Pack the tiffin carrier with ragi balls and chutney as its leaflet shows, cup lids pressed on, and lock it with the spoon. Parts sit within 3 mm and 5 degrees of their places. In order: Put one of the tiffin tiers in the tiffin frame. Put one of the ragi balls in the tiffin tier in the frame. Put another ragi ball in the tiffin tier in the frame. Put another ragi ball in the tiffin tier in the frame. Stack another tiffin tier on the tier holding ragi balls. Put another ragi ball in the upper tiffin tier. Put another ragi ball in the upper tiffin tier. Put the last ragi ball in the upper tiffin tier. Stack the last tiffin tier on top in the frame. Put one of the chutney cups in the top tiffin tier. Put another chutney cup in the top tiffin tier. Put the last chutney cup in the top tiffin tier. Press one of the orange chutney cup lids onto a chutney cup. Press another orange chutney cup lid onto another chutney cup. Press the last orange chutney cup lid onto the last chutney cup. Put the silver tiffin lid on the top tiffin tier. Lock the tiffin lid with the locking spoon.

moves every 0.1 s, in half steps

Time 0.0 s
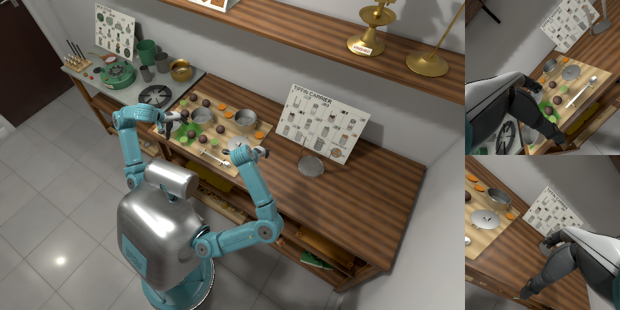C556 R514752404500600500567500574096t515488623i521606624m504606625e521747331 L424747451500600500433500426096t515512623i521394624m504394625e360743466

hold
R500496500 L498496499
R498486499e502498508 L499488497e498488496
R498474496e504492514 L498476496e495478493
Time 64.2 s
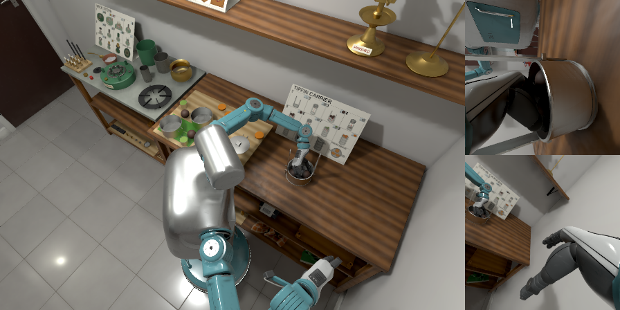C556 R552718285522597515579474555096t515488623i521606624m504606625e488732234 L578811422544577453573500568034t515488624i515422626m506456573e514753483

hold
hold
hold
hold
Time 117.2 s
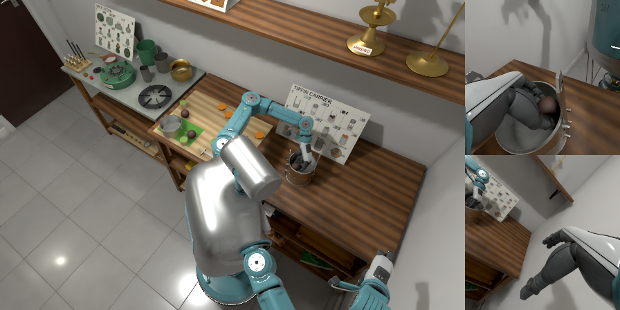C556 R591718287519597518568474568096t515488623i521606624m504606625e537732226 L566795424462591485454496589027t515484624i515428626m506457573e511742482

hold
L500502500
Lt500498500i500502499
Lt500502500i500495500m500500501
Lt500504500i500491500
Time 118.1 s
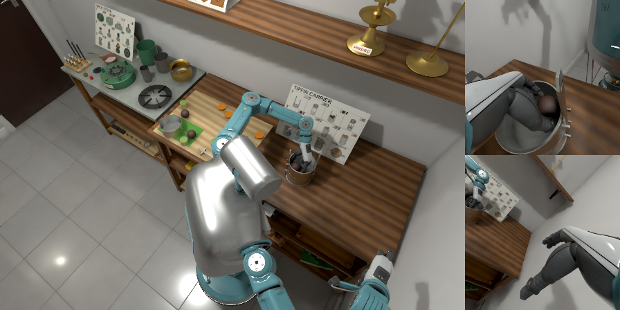C556 R591718287519597518568474568096t515488623i521606624m504606625e537733226 L566795424462591485454496589038t515489625i515417625m506457575e512742482

Li500501500
hold
hold
L500482500
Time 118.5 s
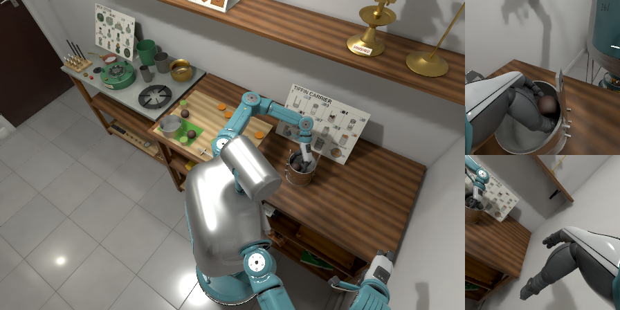C556 R591718287519597518568474568096t515488623i521606624m504606625e537733226 L566795424462591485454496589038t515490625i515418625m506457575e512742482

L500464500
L502448501t500499500
L502440501
L502436501
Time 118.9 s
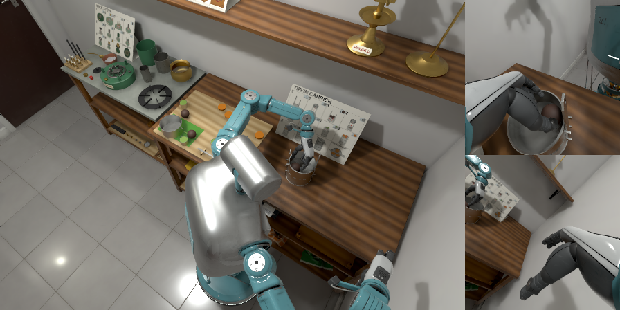C556 R591718287519597518568474568096t515488623i521606624m504606625e537733226 L567784424462591485454496589037t515489625i515418625m506457575e511738482

L500440500e504472498
L498460499
hold
hold
hold
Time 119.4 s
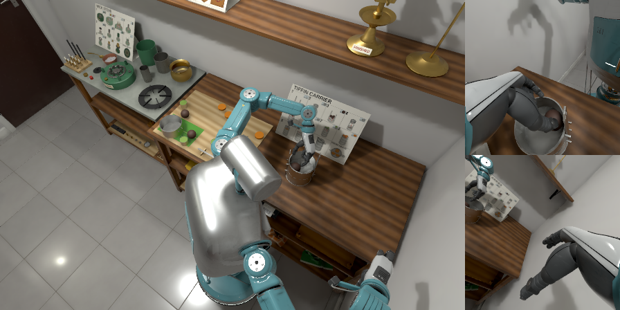C556 R591718287519597518568474568096t515488623i521606624m504606625e537733226 L566777424462591485454496589037t515489625i515418625m506457575e511735482

L500500500
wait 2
L500466500t500503500i500497500
L497432505502498501500
L481420526505490499500i500497500
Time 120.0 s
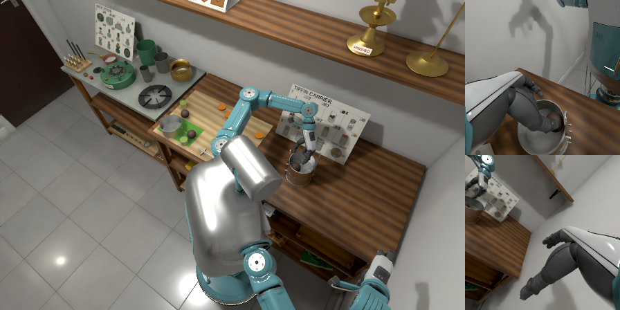C556 R591718288519597518568474568096t515488623i521606624m504606625e537733226 L566770425462591485454495589040t515491625i515416625m506457575e511732482

L462432550508478498500
L449456568511470497500
L443476575514466496500
L441486579515464495500
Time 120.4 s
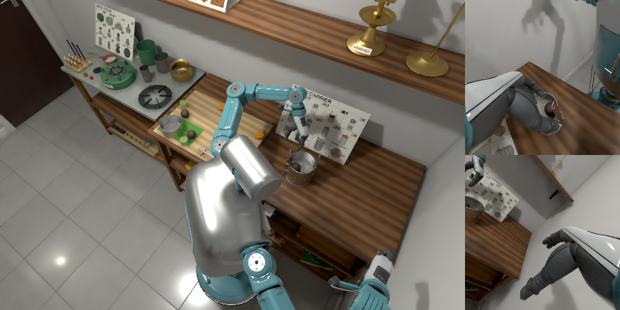C556 R591717288519596518568474568096t515488623i521606624m504606625e537733226 L558760435466593485440491580041t515492625i515414625m506457575e494730487

L440488581515464495500
L441488579514464496500
L441488579514464496500
L441488579514464496500
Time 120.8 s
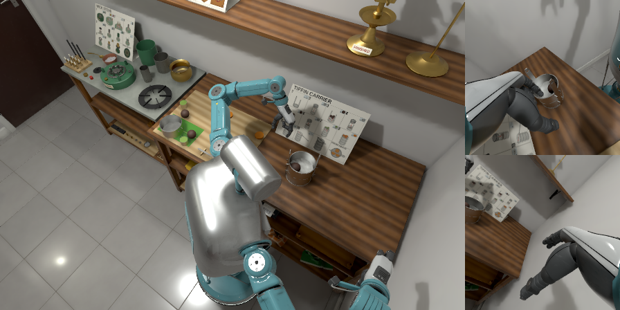C556 R591718287519597518568474568096t515488623i521606624m504606625e537733226 L545757454475596487419486557041t515492625i515414625m506457575e473734489

L441488579514464496500
L441488579514464496500
L442488577515464497500e436528486
L440490576515464497500e444530484
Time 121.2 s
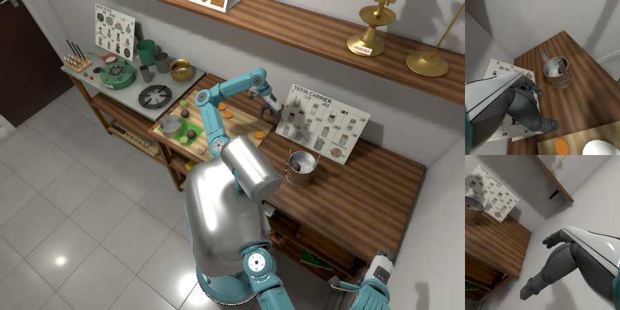C556 R591718287519597518568474568096t515488623i521606624m504606625e537733227 L532755471481598491406485532041t515492625i515414625m506457575e458739486

L440490576515464497500e451530481
Re497496498 L439492573515464497500e455526481
L438494571514464499500e458524480
L439498566514464499500e459522479
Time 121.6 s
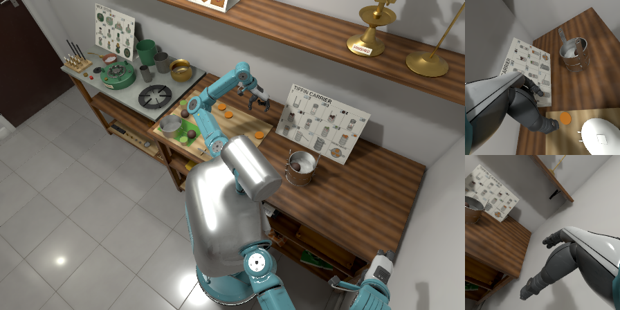C556 R591717288519596518568474568096t515488623i521606624m504606625e537732226 L520753487485599496401485504041t515492625i515414625m506457575e448745482

L439502566514464499500e464520479
L441502563515464502500e462514478
L437504561514462504500e458506476
L435508557514462504500e458500473
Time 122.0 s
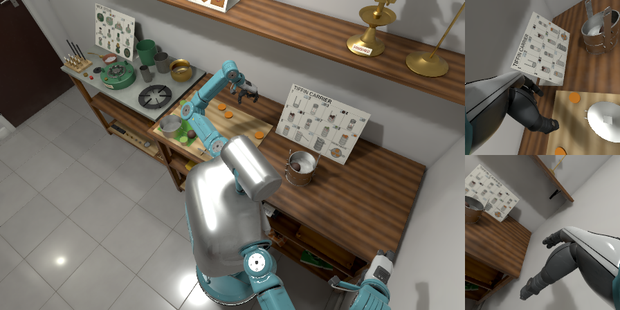C556 R591718288519597518568474568096t515488623i521606624m504606625e537733227 L507754501485599502404486476041t515492625i515414625m506457575e439748477

L436510555514464504500e456494468
L438512552513464505500
L437516549512464507500
L437518545512464507500
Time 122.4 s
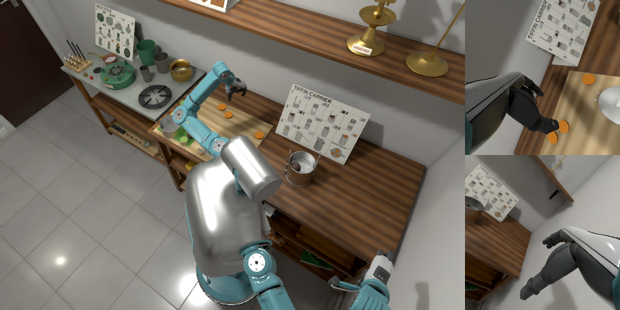C556 R591718287519597518568474568096t515488623i521606624m504606625e537733227 L493757512481598506414486450041t515492625i515414625m506457575e431748471

L435520541512464507500
L434524538511462509500
L434526538511462509500
L436528535510464510500e479508476
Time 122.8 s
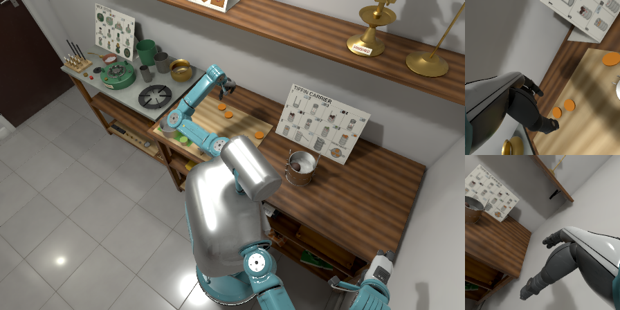C556 R591718287519597518568474568096t515488623i521606624m504606625e537733227 L479761521473596508432487428041t515492625i515414625m506457575e425748465

L434530531509464512500
L436534528507464511500
L435536525507464511500
L434538522506464513500
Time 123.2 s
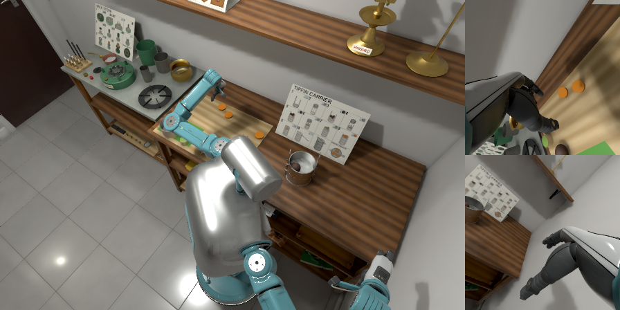C556 R591717287519597518568474568096t515488623i521606624m504606625e538733227 L467767526465594505451487414041t515492625i515414625m506457575e421749461

L435540520508464514500e487502483
L434542518508464514500e493506489
L433542517505464515500
L433544517504464514500
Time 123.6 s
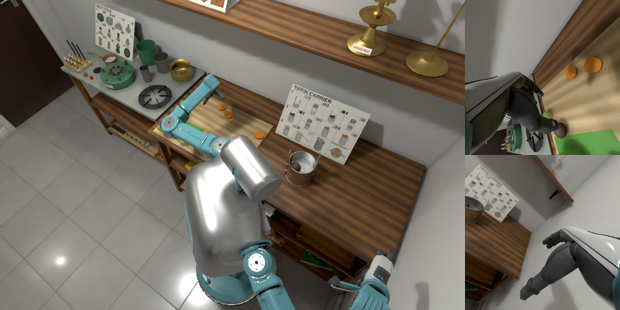C556 R591717287519596518568474568096t515488623i521606624m504606625e537733226 L450777530454589498480487403041t515492625i515414625m506457575e419749458

L435544516505464515500
L434544515505464515500
L433544517505464515500
L433544517505464515500
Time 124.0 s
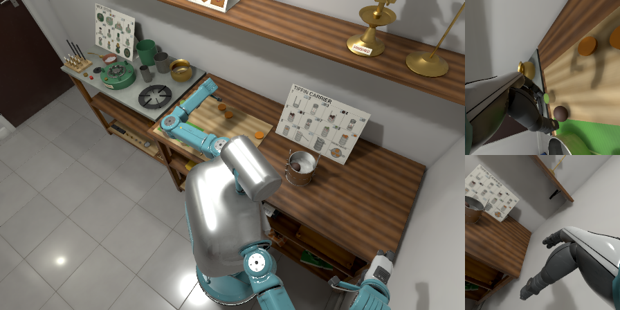C556 R591718287519597518568474568096t515488623i521606624m504606625e537733226 L436786533447584487508490401041t515492625i515414625m506457575e419749458

L434542518505464515500e511508513
L433542517505464515500e515510518
L435542516505464515500e519512520
L441540514505468512500
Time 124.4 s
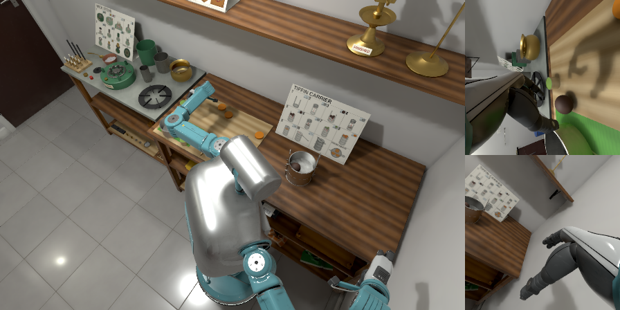C556 R591717287519596518568474568096t515488623i521606624m504606625e537733226 L423794536444580477532495405041t515492625i515414625m506457575e422750461

L451532513504474509500
L468518507503484506500
L489506503
hold
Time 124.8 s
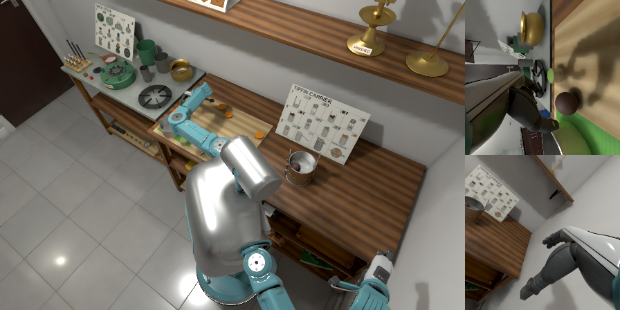C556 R591717288519597518568474568096t515488623i521606624m504606625e537733227 L414799538444577470547499412041t515492625i515414625m506457575e425752464

L502500501
hold
hold
hold
L500526500
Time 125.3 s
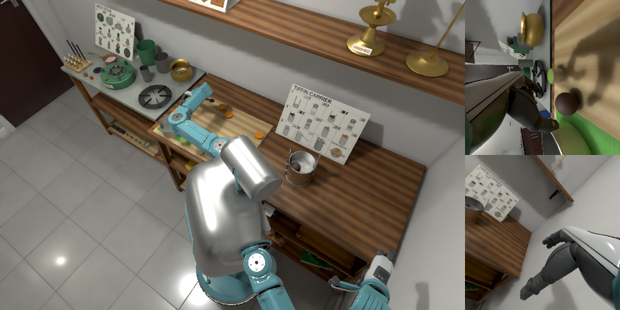C556 R591718287519597518568474568096t515488623i521606624m504606625e537733227 L415799538443577470547500412041t515492625i515414625m506457575e425752464

L500550500
L500556500
L500546500
L501526498
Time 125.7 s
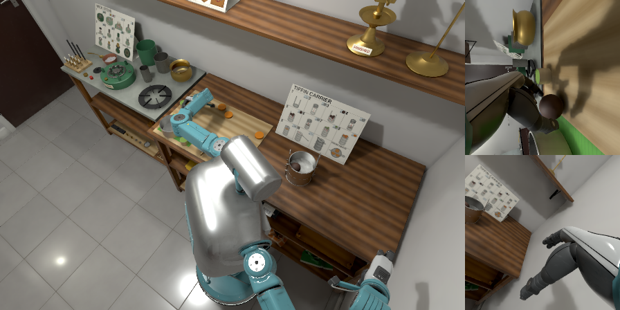C556 R591718287519597518568474568096t515488623i521606624m504606625e537733227 L414810538443577470547500412041t515492625i515414625m506457575e426755465

L500510500
L500502500
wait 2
Lt500495500i500505500
hold
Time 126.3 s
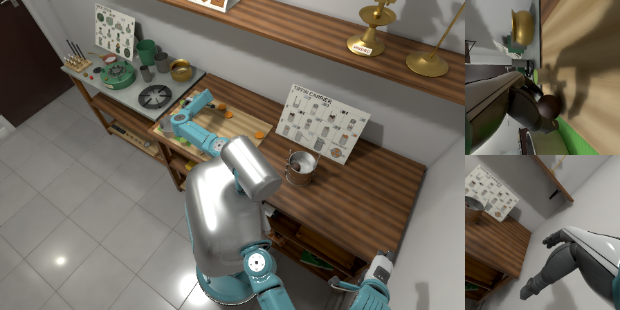C556 R591718287519597518568474568096t515488623i521606624m504606625e537733227 L415811538443577470547500412041t515492625i515414625m506457575e426755465

Li500505500
Lt500497500i500505500
Lt500497500i500505500
Lt500497500i500505500
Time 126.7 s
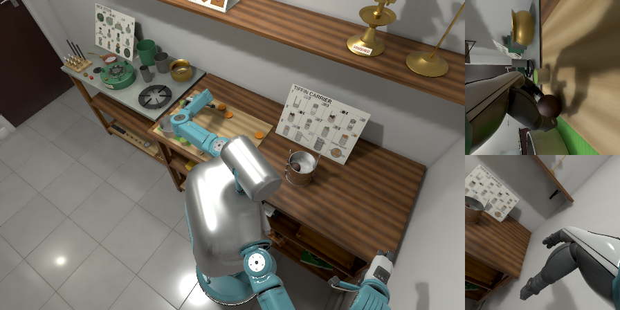C556 R591718287519597518568474568096t515488623i521606624m504606625e537733227 L415811538443577470547500412033t515487625i515421625m506457575e426755465

Lt500496500i500505500
Li500505500
Lt500495500i500505500
Li500505500
Lt500495500i500506500
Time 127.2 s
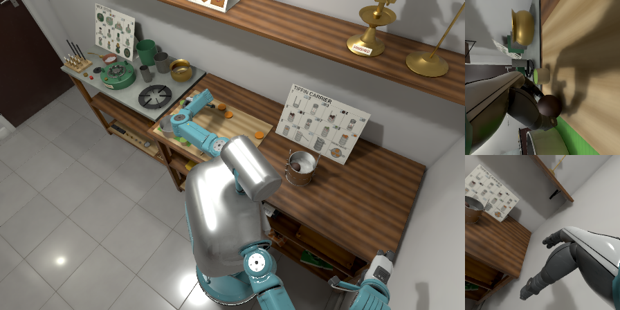C556 R591718287519597518568474568096t515488623i521606624m504606625e537733227 L414811538443577470547500412031t515486625i515423626m506457575e426755465

Lt500495500i500502500
hold
Lt501498499i501505499m500500499
hold
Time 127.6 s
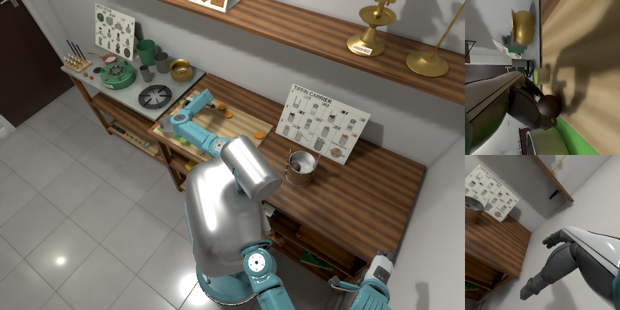C556 R591718287519597518568474568096t515488623i521606624m504606625e537733227 L415811538443577470547500412031t515486625i515424626m506457574e426755465

Lm500500498
Lt500497500
hold
hold
L500468500
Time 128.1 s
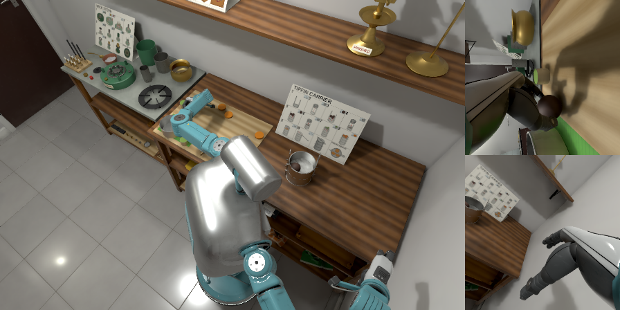C556 R591718287519597518568474568096t515488623i521606624m504606625e537733227 L414811538443577470547500412031t515487625i515425625m506457573e426755465

L503438499500502500500
L515426497500510500500
L530432496499520502500
L546452496499530502500e481490480
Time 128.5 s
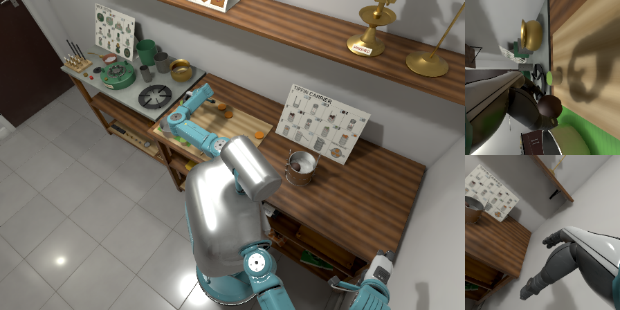C556 R591718287519597518568474568096t515488623i521606624m504606625e537733227 L418797538441577474540500408031t515487625i515425625m506457573e423750463

L556472495500536500500
L559484495500538500500
L559486495500538500500
L560488496500538500500
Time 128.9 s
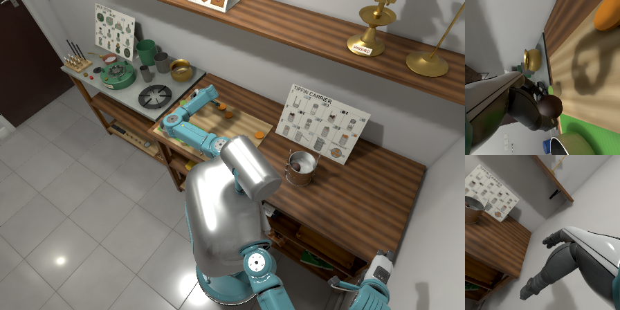C556 R591718287519597518568474568096t515488623i521606624m504606625e537732226 L429792537436577491514500401031t515487625i515425625m506457573e420749459

L560488496500538500500
L559488495500540500500
L559488495500540500500e493500489
L559488495498538499500
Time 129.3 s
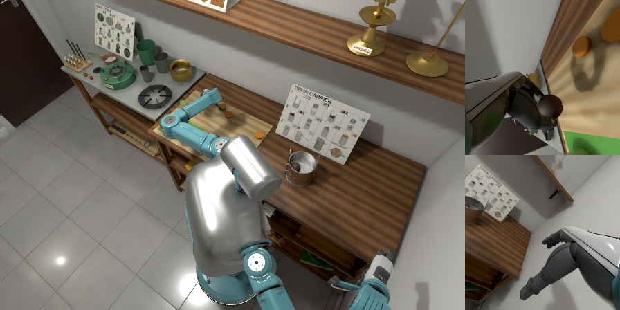C556 R591718288519597518568474568096t515488623i521606624m504606625e537733226 L440790537436576508488500401031t515487625i515425625m506457573e418748456

L559488495498538499500
L556488495500540500500
L556488495500540500500
L558488496500538500500
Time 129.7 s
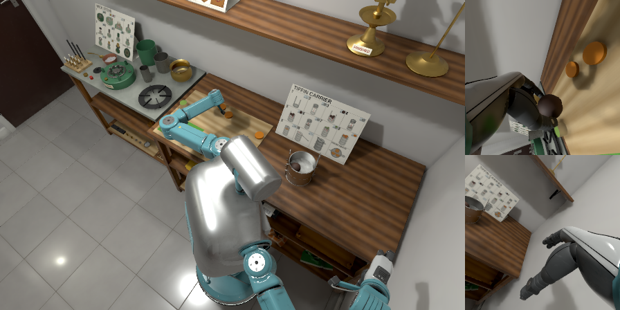C556 R591717287519597518568474568096t515488623i521606624m504606625e537733226 L454787537441576527457500410031t515487625i515425625m506457573e417746455

L558488496500538500500e498500496
L559488495499540497500
L557486494499540497500
L555486493500540500500
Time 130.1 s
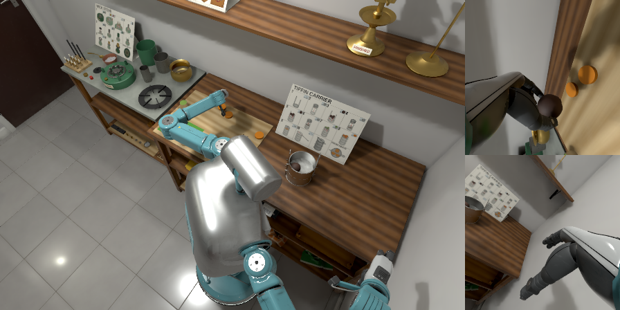C556 R591718287519597518568474568096t515488623i521606624m504606625e537733227 L467785536452577543434500425031t515487625i515425625m506457573e416745454

L553488492500540500500
L553488489500538500500
L554488487500538500500e501494503
L553488484500540500500
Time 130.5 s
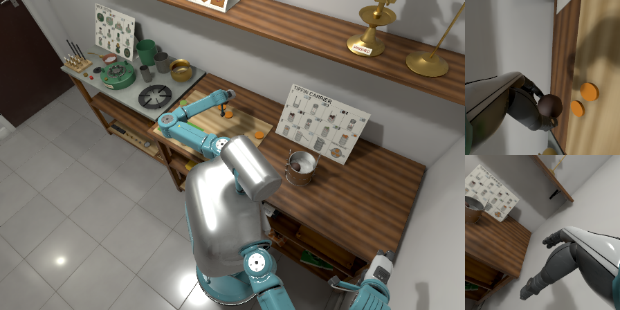C556 R591717287519597518568474568096t515488623i521606624m504606625e537733226 L479782534465576554415499447031t515487625i515425625m506457573e416743454

L551488483501540498500
L550488481501540498500
L551488479498540499500
L550488478498540499500e507484508
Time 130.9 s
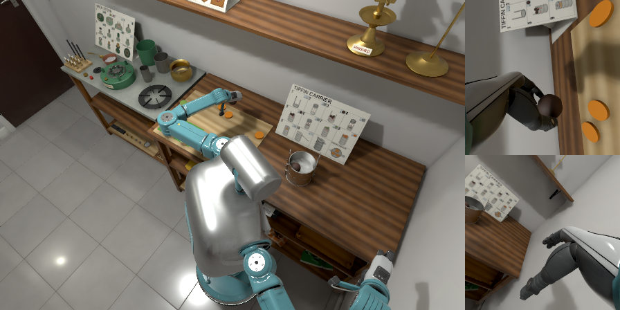C556 R591718287519597518568474568096t515488623i521606624m504606625e537732226 L490780531483576562404500474031t515487625i515425625m506457573e416739455

L550486478500538500500
L550488473500538500500
L549488471500540500500
L547488470500540500500e509498512
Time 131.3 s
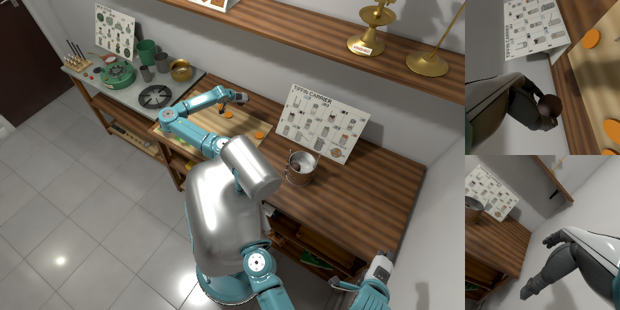C556 R591718287519597518568474568096t515488623i521606624m504606625e537732226 L502777525501576564400500502031t515487625i515425625m506457573e418736457

L546488469500540500500e509510512
L545488466500540500500
L546488464500540500500
L547486462500540500500
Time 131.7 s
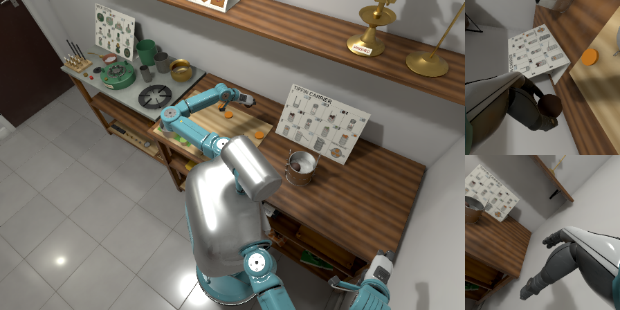C556 R591718287519597518568474568096t515488623i521606624m504606625e538733227 L512775518519576562405499530031t515487625i515425625m506457573e420738460

L546488460498540499500
L546488457498540499500
L544488456500538500500
L543488453500538500500
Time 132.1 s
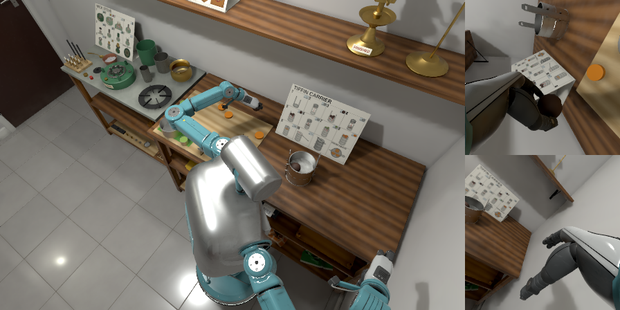C556 R591718288519597518568474568096t515488623i521606624m504606625e537733227 L522772509536576554417500556031t515487625i515425625m506457573e424741465

L544488452500540500500
L543488449500540500500
L543488446500540500500
L542488443500540500500
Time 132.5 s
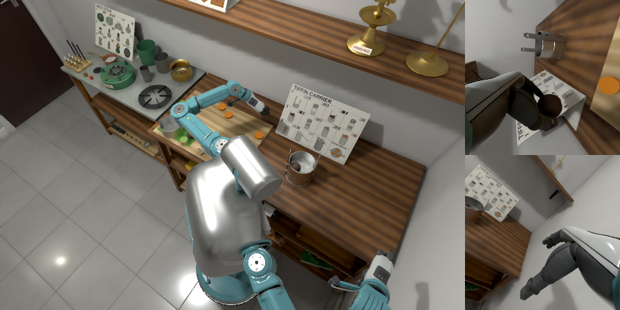C556 R591718288519597518568474568096t515488623i521606624m504606625e537733227 L532770497550576541436500577031t515487625i515425625m506457573e431742471

L542486443500540500500
L541488441500538500500
L540488438498538499500
L541488436497540501500
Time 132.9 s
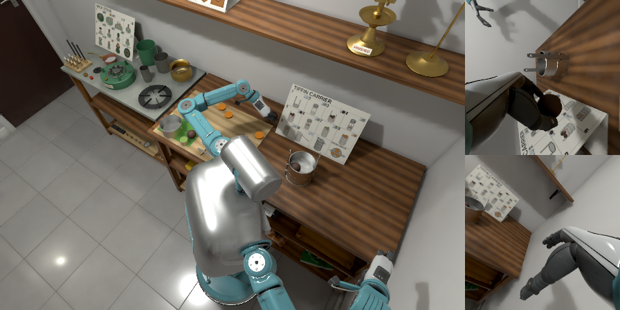C556 R591718287519597518568474568096t515488623i521606624m504606625e537733227 L541767484559576526461500592031t515487625i515425625m506457573e439742477

L542488434499540502500
L542488434500540500500
L542488434500538500500
L541488433500538500500
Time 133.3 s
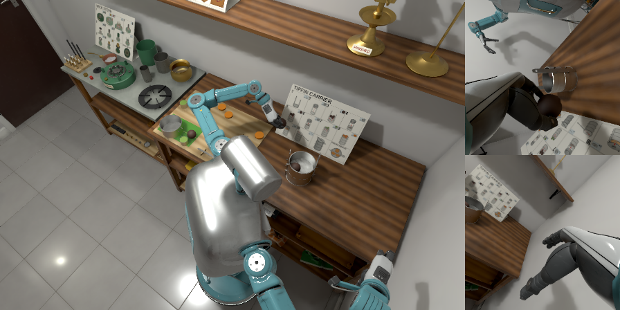C556 R591718287519597518568474568096t515488623i521606624m504606625e537733227 L550765470564577508489500599031t515487625i515425625m506457573e451740483

L541488433500540500500
L542486434498540499500
L544486435498540499500
L542488434500538500500
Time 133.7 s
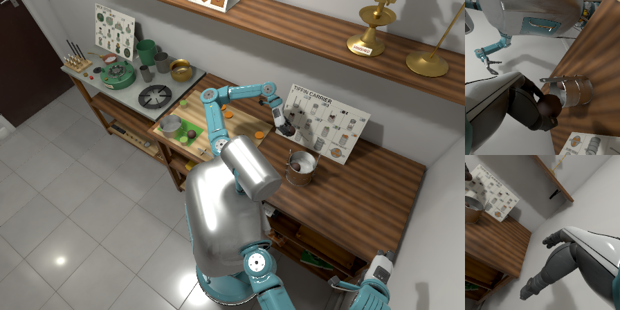C556 R591718288519597518568474568096t515488623i521606624m504606625e537733227 L559762455563577489518500598031t515487625i515425625m506457573e467738488

L542488434500538500500e586482510
L542488434500538500500e591480502
L544486435501540498500e597480496
L544490435500540500500e601484489
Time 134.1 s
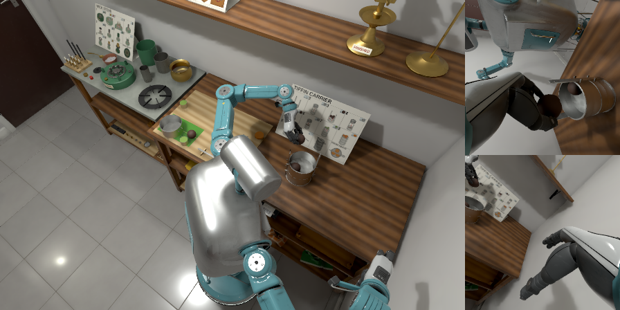C556 R591717287519597518568474568096t515488623i521606624m504606625e537733226 L566760442558577474541500591031t515487625i515425625m506457573e486734488

L545490434500538500500e598486483
L545492434500538500500e597490475
L541504436499536497500e594490469
L531540453498526499500
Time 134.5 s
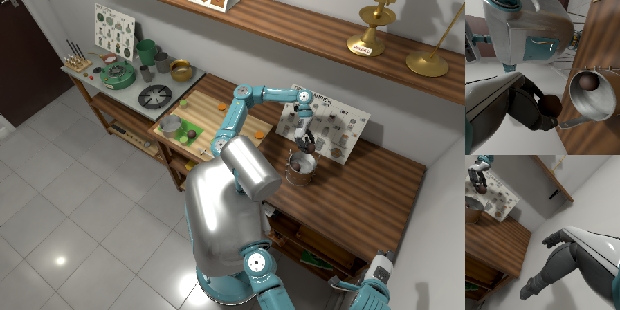C556 R591717287519597518568474568096t515488623i521606624m504606625e537732226 L576758426547577456568500574031t515487625i515425625m506457573e507732483

L518574473500516500500
L506590490
L504580498
L500548500
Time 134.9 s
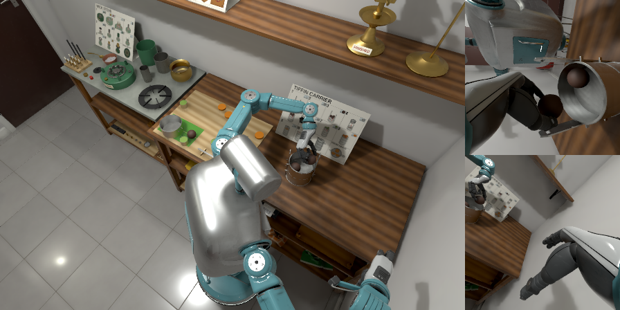C556 R591718288519597518568474568096t515488623i521606624m504606625e537732226 L579773422544577453573500568031t515487625i515425625m506457573e512738482

hold
hold
L499500502
hold
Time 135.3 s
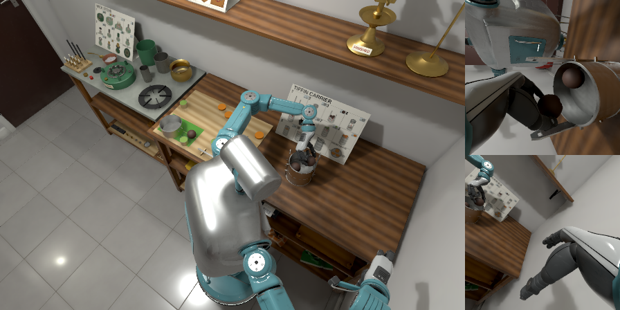C556 R591717287519597518568474568096t515488623i521606624m504606625e537732226 L579777422544577453573500569031t515487625i515425625m506457573e511739482

L500500500
hold
hold
hold
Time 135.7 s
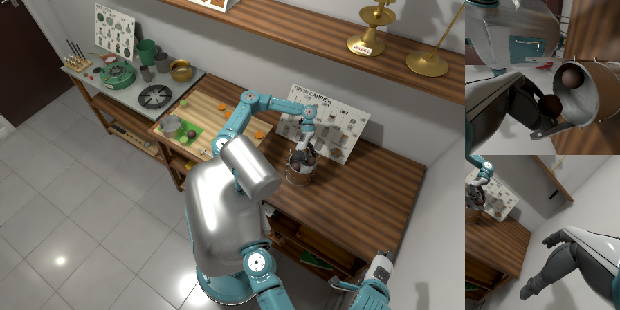C556 R591718287519597518568474568096t515488623i521606624m504606625e537732226 L579777422544577453573500569031t515487625i515425625m506457573e511739482

L498526499e499504502
L498554499e499514502
L497566501e500522500
L497560501e501522498
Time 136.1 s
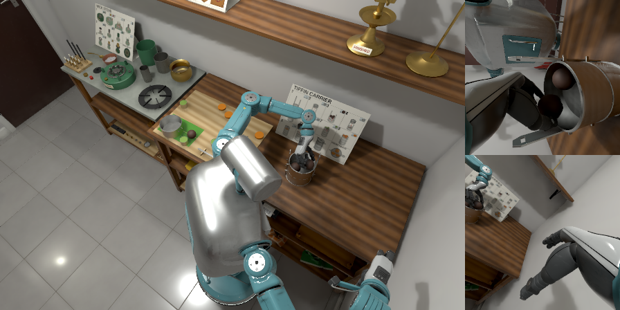C556 R591718287519597518568474568096t515488623i521606624m504606625e537733226 L578784422544577453573500569031t515487625i515425625m506457573e511742482

L498546499
L501530498
L504518498
L503514499
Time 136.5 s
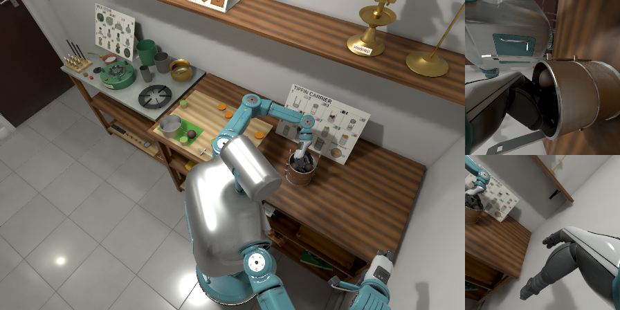C556 R591718287519597518568474568096t515488623i521606624m504606625e537732226 L578793422544577453573500569031t515487625i515425625m506457573e512745481

L500512500
L500510500
L500506500
hold
